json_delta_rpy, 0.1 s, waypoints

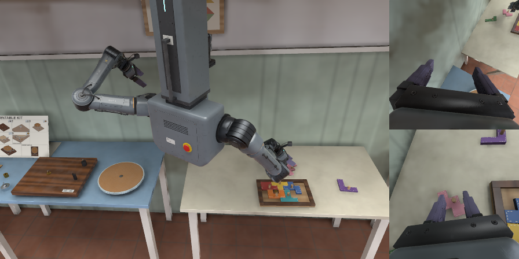R 605 -306 75, 48 -52 -71, -74 -68 0, 42. L 241 522 600, 61 -19 -77, -60 -75 -29, 94. Base. Camera -918 -750 1333, 66 51 -55, 58 -81 -6

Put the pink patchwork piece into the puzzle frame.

{"right": {"position": {"x": 5.6, "y": 2.6, "z": -10.5}, "rotation": {"roll": 0.2, "pitch": 0.1, "yaw": -2.1}}, "left": {"rotation": {"roll": -0.2, "pitch": -0.1, "yaw": -0.1}}, "base": {"forward": 0.1, "left": 0.1, "turn_left": 0.0}}
